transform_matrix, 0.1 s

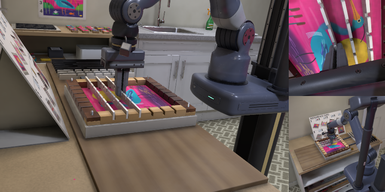R 524 139 70, 0 0 -100, 100 6 0, 4. Base. Camera 740 858 329, -35 -87 -34, -94 34 9
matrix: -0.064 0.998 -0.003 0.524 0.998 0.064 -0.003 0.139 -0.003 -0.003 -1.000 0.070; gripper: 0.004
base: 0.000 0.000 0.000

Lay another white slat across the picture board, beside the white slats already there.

matrix: -0.064 0.998 -0.003 0.524 0.998 0.064 -0.005 0.139 -0.005 -0.003 -1.000 0.070; gripper: 0.016
